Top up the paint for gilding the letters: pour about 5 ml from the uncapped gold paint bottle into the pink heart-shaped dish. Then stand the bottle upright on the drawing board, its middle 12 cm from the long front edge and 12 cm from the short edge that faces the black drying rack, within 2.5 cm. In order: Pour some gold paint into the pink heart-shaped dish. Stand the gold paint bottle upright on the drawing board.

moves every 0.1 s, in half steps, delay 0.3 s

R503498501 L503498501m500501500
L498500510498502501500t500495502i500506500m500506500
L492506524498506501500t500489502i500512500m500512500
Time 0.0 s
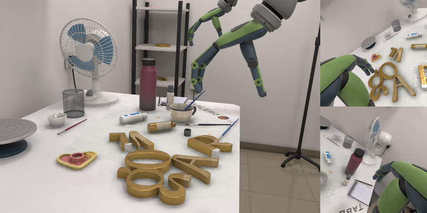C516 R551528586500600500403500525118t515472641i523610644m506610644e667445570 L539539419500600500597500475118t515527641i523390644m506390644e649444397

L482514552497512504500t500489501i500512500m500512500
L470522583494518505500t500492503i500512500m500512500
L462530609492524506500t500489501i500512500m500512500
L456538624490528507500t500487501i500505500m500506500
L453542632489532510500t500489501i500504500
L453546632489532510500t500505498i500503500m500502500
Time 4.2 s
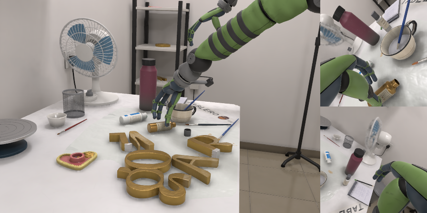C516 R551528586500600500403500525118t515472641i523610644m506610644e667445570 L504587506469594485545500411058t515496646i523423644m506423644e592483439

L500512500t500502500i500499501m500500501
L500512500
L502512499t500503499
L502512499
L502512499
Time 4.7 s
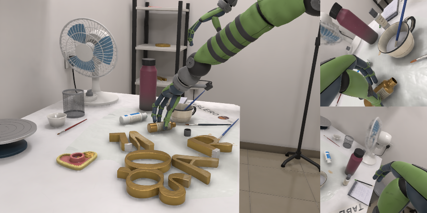C516 R551528586500600500403500525118t515472641i523610644m506610644e668445570 L504590506469594485545500411052t515492646i523426644m506424644e591485440

L502514499
L502514499
L502512499
L502512499
L502498499
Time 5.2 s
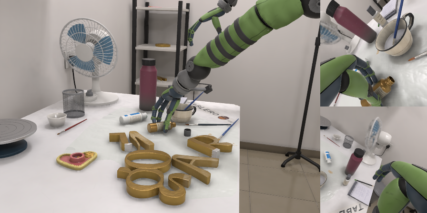C516 R551528586500600500403500525118t515472641i523610644m506610644e668445570 L504593506470594485545500411054t515493646i523425644m506424644e591486441

Li501498500
Li501497500
hold
hold
Li501498501
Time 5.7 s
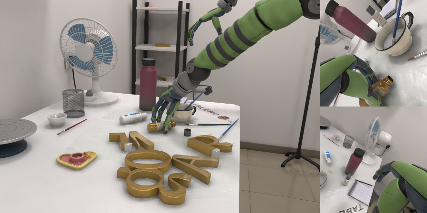C516 R551528586500600500403500525118t515472641i523610644m506610644e667445570 L503594506469594485545501411053t515493646i523426643m506424644e591486441

L502496499
L502494499
L502492499
hold
Li499501500
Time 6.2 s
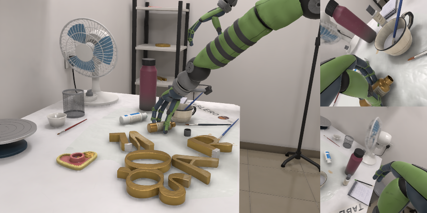C516 R551528586500600500403500525118t515472641i523610644m506610644e667445570 L504593506469594485545500411055t515493646i524424644m506424644e591486441

hold
hold
Lt500497501i500504500m500504500
Lt500495501i500506500m500505500
Lt500495500i500506499m500506499
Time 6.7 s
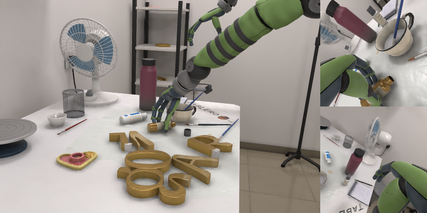C516 R551528586500600500403500525118t515472641i523610644m506610644e668445570 L504593506469594485545500411054t515493646i523424644m506424644e591486441

Li500506500m500506500
Lt500496500i500505500m500505500
Lt500495500i500505500m500505500
Lt500495500i500506500m500505500
Lt500501500i500501500m500502500
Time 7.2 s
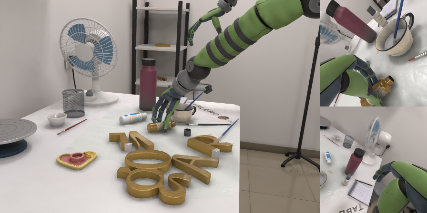C516 R551528586500600500403500525118t515472641i523610644m506610644e668445570 L504593506469594485545500411040t515488646i523432644m506432644e591486441

Lt500494501i499505498m500502499
Lt500486501i499509497m500504498
L501496497t501479501i499511496m500505498
L498486492502500499500t501482500i499511496
L493472486505498497500t501482500i498512496m500507497
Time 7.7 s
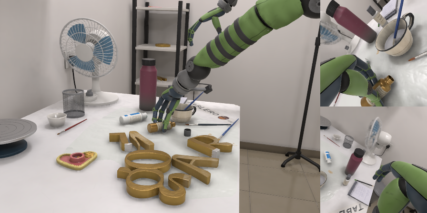C516 R551528586500600500403500525118t515472641i523610644m506610644e667445570 L504593506469594485545500411034t515485647i523436644m506436644e591486441

L482450473510496497500i498513496
L472434458513492495500t502483500
L458428440517486498500
L446432422518480500500
L435446408519472506500
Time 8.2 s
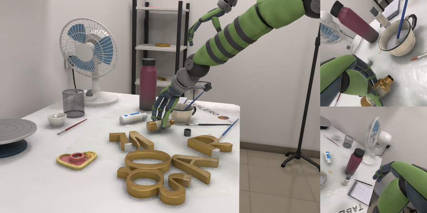C516 R551528586500600500403500525118t515472641i523610644m506610644e668445570 L502589504471595487546502411031t514482647i523435644m506435644e591486434

L426462394519466511500
L422478387517460516500
L420490384517456516500
L417494383516454519500
L417496383514454520500
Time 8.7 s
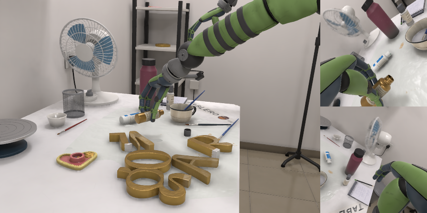C516 R551528586500600500403500525118t515472641i523610644m506610644e668445570 L490578488470595494560513421031t515482647i523435644m506435644e592484423

L417496381515454521500
L417498383513456520500
L416500384513456520500
L418504389510458520500
L425504397508462520500
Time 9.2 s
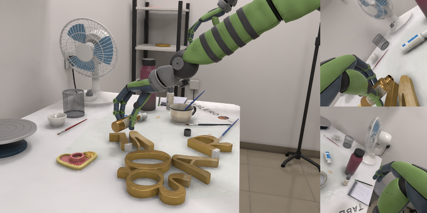C516 R551528586500600500403500525118t515472641i523610644m506610644e667445570 L474578466461592494578529444031t515482647i523435644m506435644e591484429

L432506407505466518500
L438508415502470517500
L442512422501474515500
L445514427501476515500
L449516432500478513500
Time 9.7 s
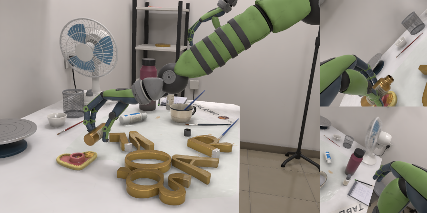C516 R551528586500600500403500525118t515472641i523610644m506610644e668445570 L458578445453588488585542468031t515482647i523435644m506435644e587493436

L457512443499482512500
L470508459497488508500
L483504475498492505500
hold
hold
